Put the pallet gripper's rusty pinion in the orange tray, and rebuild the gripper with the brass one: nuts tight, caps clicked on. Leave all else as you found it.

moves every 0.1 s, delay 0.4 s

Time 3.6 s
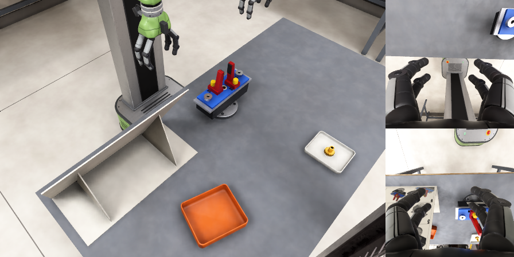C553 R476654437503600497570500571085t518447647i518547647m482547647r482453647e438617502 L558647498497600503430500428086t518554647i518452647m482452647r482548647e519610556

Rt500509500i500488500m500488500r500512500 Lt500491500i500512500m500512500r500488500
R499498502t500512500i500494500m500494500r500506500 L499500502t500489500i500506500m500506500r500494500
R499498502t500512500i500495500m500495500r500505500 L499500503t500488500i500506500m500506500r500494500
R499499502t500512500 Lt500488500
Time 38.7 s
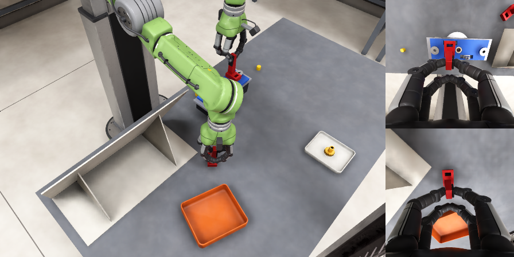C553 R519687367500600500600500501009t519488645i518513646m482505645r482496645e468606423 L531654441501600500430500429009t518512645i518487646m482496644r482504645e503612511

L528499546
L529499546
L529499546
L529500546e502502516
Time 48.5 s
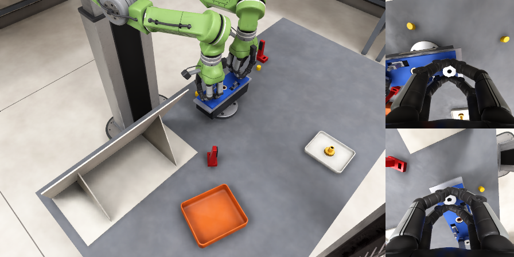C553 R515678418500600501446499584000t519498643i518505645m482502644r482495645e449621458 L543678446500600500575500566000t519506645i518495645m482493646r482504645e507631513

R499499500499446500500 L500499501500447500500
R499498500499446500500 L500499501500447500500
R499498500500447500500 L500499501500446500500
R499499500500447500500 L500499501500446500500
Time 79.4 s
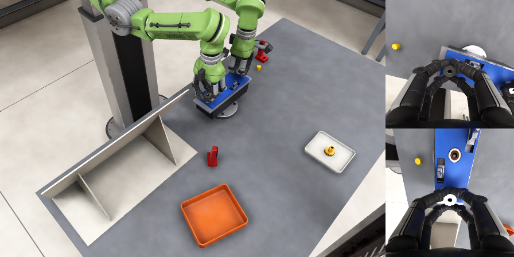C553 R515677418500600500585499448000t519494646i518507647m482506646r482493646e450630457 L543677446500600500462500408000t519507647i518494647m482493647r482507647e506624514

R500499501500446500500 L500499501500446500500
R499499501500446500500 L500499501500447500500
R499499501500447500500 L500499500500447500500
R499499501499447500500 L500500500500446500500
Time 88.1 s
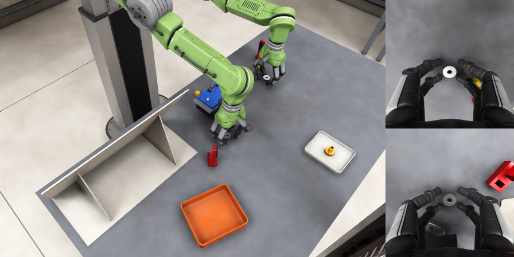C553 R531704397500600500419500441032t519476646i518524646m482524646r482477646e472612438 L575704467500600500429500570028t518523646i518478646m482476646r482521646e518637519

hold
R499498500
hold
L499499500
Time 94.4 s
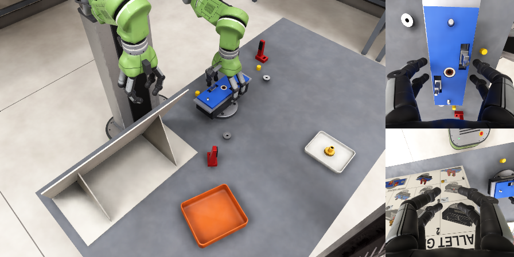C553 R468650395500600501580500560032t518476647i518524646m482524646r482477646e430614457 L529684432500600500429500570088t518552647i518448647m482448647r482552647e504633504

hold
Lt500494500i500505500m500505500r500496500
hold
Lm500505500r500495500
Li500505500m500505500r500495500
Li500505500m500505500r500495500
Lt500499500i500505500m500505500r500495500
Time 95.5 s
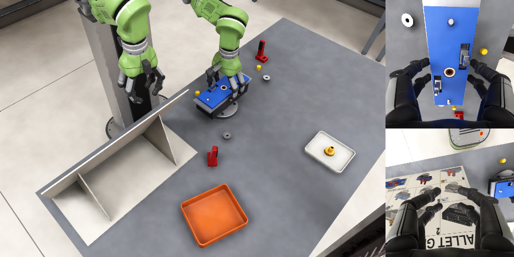C553 R468650395500600501580500560032t518476647i518524646m482524646r482477646e430614457 L529684432500600500429500570075t518546647i518455647m482455647r482545647e504633505

Lt500479496i500533494m500533494r500467494
L500499501t500465491i500552483m500552483r500450484
Lt500460488i500557478m500557478r500445478
Li500556478m500556478r500445478
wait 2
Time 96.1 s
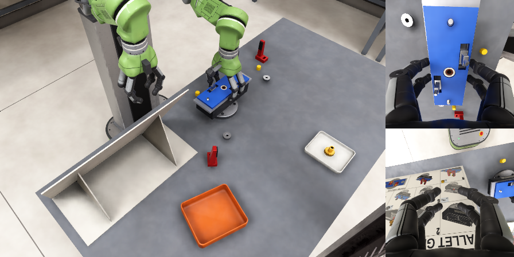C553 R468650395500600501580500560032t518476647i518524646m482524646r482477646e430614457 L529684432500600500429500570070t518542646i518456646m482456646r482542646e504633505

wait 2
R504502507 L500494501
R508505513 L500489501
R513508519e500504509 L499485501
R517510523e500505510 L499485502
R521513527e501507510 L500482501
R525515528e501506509 L501480501
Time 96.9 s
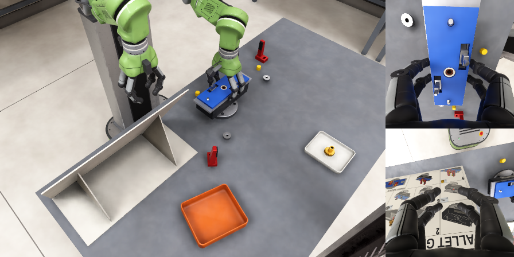C553 R469651396500600501580500560032t518476647i518524646m482524646r482477646e430614458 L529684432500600500429500570069t518542646i518457646m482457646r482542646e504633505

R528516526e504506506 L501477502
R530517523e508509502 L502478506
R532517519 L508483514
R535516517 L515490522
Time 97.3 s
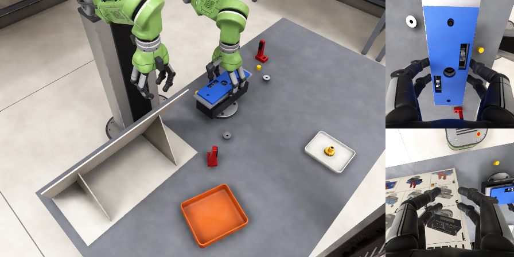C553 R476655405500600500580500560032t518476647i518524646m482524646r482477646e430617462 L529678433500600500429500570069t518542646i518457646m482457646r482542646e504632504

R537513515 L520493530
R538510515499500499500 L524494535e504497520
R538506515 L525494537e504493522
R538503515 L524494537e503491521
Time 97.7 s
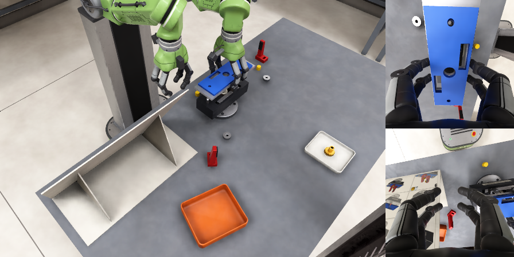C553 R489663414499600500580500560032t518476647i518524646m482524646r482477646e433620463 L531670435500600500429500570069t518542646i518457646m482457646r482542646e505631504

R538501514 L524493537e502490520
R538501513 L524494536e502489519
R535500512 L524494536e502488518
R531500511 L524494536e502490516
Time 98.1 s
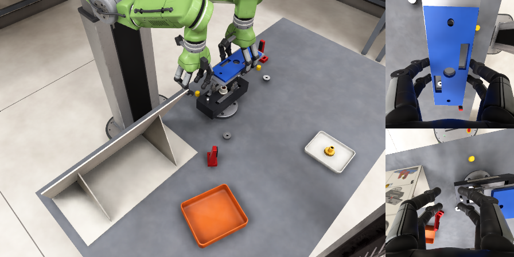C553 R505668420499600500580501560032t518476647i518524646m482524646r482477646e442623461 L541668448500600499429500570069t518542646i518457646m482457646r482542646e506630513

R524500508 L524493536e503493514
R518500506 L523494535e504495511
R513499505 L521494531e504495509
R508499504 L517494527
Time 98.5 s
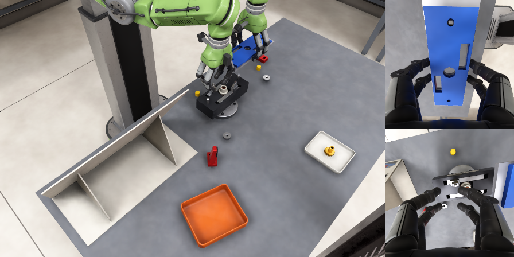C553 R522669425499600500580501560032t518476647i518524646m482524646r482477646e454621459 L551666463500600499429500570069t518542646i518457646m482457646r482542646e507626522

R503499501 L512495520
L507497512
L503497506
hold
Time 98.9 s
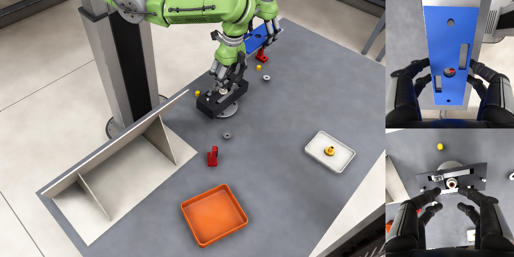C553 R531670428499600500580501560032t518476647i518524646m482524646r482477646e461620458 L562664478499600499429500571069t518542646i518457646m482457646r482542646e508624528

hold
hold
hold
hold
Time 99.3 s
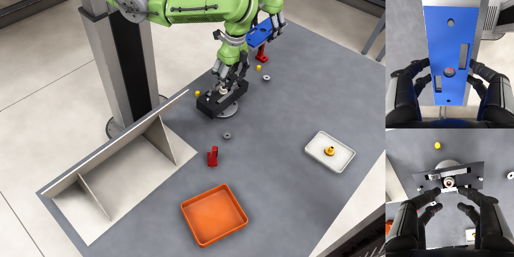C553 R532670429500600500580500560032t518476647i518524646m482524646r482477646e461620458 L566663484500600500429500570069t518542646i518457646m482457646r482542646e509623530

L498498500
R498499500 L498498499
hold
L498498499
R498499500
hold
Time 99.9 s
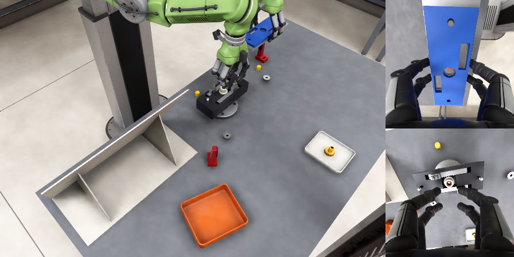C553 R532670429500600500580500560032t518476647i518524646m482524646r482477646e461620458 L566663484500600500429500570069t518542646i518457646m482457646r482542646e509623530

R498501500
R498509500
R498517500
R498523500
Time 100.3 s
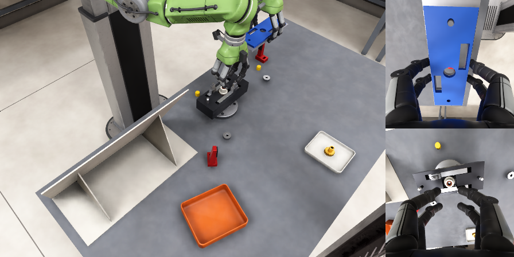C553 R532670428500600500580500560032t518476647i518524646m482524646r482477646e461620458 L566663483500600500429500570069t518542646i518457646m482457646r482542646e509623530

R498524500
R498519500
R498512500
R499506501
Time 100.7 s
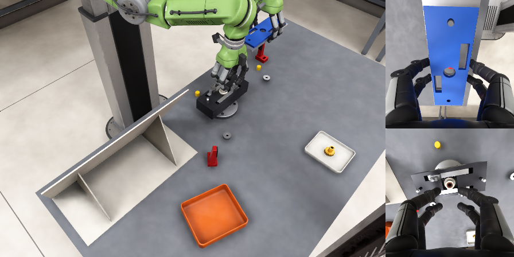C553 R532674428500600500580500560032t518476647i518524646m482524646r482477646e461621458 L566663483500600500429500570069t518542646i518457646m482457646r482542646e509623530

hold
hold
R498499500
hold
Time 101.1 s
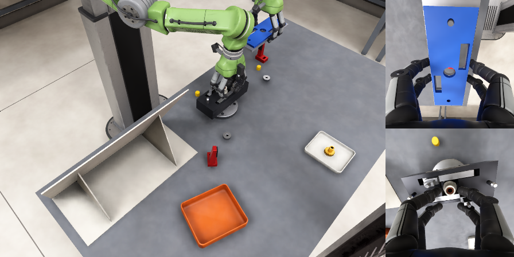C553 R532682428500600500580500560032t518476647i518524646m482524646r482477646e460624458 L566663483500600500429500570069t518542646i518457646m482457646r482542646e509623530

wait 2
Rt500505500i500496500m500495500r500504500
hold
Rt500505500i500496500r500504500
Rt500505500i500496500m500495500r500504500
Rt500505500i500496500m500495500r500504500
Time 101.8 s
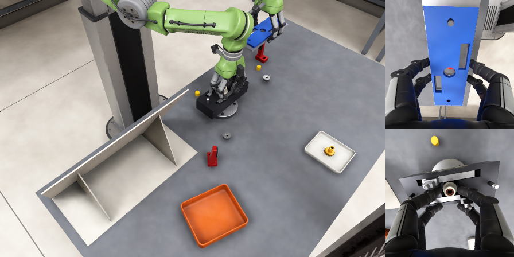C553 R531683428500600500580500560032t518476647i518524646m482524646r482477646e460624458 L566663483500600500429500570069t518542646i518457646m482457646r482542646e509623530

Rt500505500i500496500m500495500r500504500
Rt500499500i500501500m500495500r500504500
Rm500495500r500504500
Rm500495500r500504500
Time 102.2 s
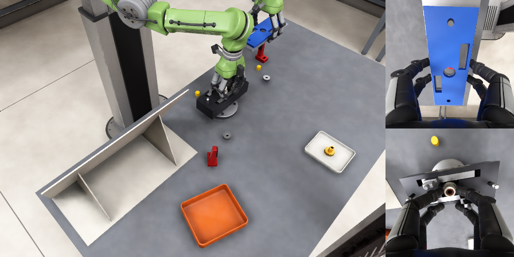C553 R531683428500600500580500560021t518483647i518519646m482518646r482481646e460624458 L566663483500600500429500570069t518542646i518457646m482457646r482542646e509623530

Ri500499500m500495500r500505500
Rm500495500r500505500
Rm500495500r500505500
Rr500505500
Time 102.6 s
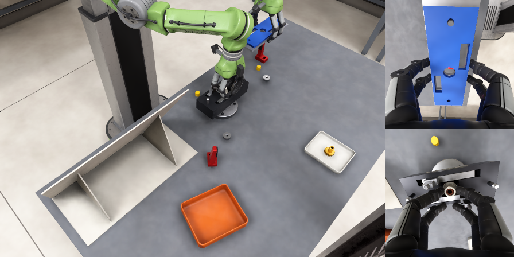C553 R531683428500600500580500560021t518483647i518519647m482512647r482486646e460624458 L566663483500600500429500570069t518542646i518457646m482457646r482542646e509623530

Rt500501500i500499500m500499500r500503500
Rt500507498i500490497m500491496r500509496
Rt500514495i500481493m500482491r500517491
Rt500517492i500476489m500476486r500522487
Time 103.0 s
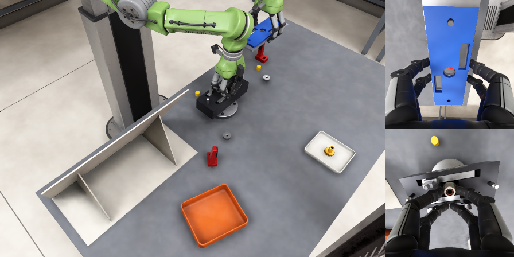C553 R531683428500600500580500560021t518483647i518519647m482506647r482491647e460624458 L566663483500600500429500570069t518542646i518457646m482457646r482542646e509623530

Rt500516493
Ri500477490
hold
hold
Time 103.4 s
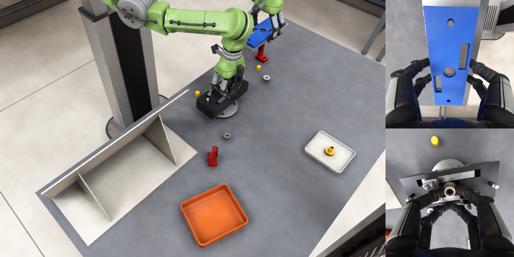C553 R531683428500600500580500560016t518485647i518517646m482505647r482494646e460624458 L566663483500600500429500570069t518542646i518457646m482457646r482542646e509623530

R499492500
R499485500
R498481500
R498479501
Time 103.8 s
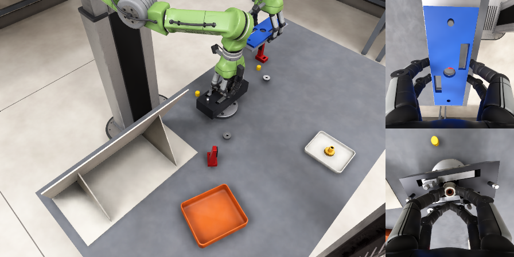C553 R531683428500600500580500560015t518485646i518516646m482504646r482494646e460624458 L566663483500600500429500570069t518542646i518457646m482457646r482542646e509623530

R499474501
R498473501
R491480501
R482489501
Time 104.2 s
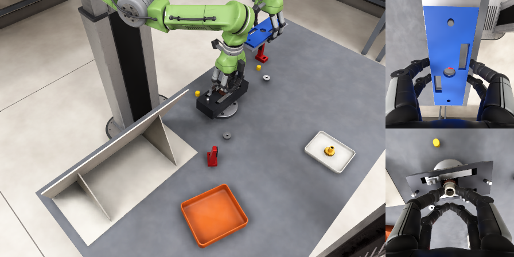C553 R531677428500600500580500560015t518485646i518516646m482504646r482494646e460623458 L566663483500600500429500570069t518542646i518457646m482457646r482542646e509623530

R470496502
R458499503
R449500505
R445502505
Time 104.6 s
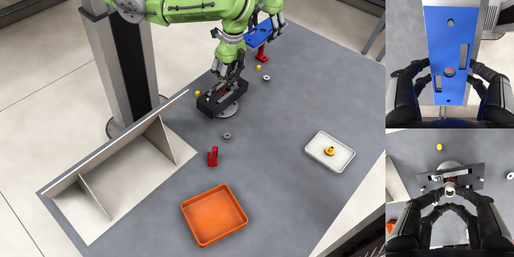C553 R529668429500600500580500560015t518485646i518516646m482504646r482494646e460620458 L566663483500600500429500570069t518542646i518457646m482457646r482542646e509623530

R448512505
R456524504
R470538503e474514512
R482548503
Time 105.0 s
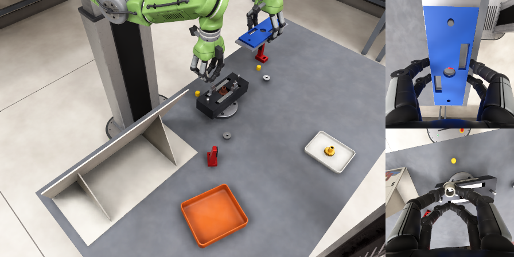C553 R512667430501600499580499560015t518485646i518516646m482504646r482494646e446623463 L566663483500600500429500570069t518542646i518457646m482457646r482542646e509623530

R490551502
R495548502
R497538502
R497529502
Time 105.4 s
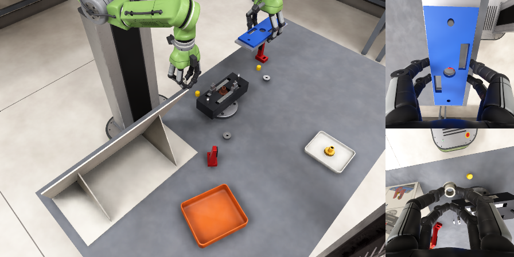C553 R496679432500600500580500560015t518485646i518516646m482504646r482494646e430629469 L566663483500600500429500570069t518542646i518457646m482457646r482542646e509623530

R498519501
R498512501
hold
R499501501500499500500
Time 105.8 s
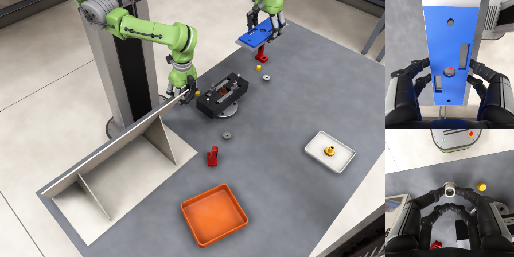C553 R494698432499600500580500560015t518485646i518516646m482504646r482494646e427635471 L566663483500600500429500570069t518542646i518457646m482457646r482542646e509623530

hold
hold
hold
Rt500508497i500488496m500488495r500511495
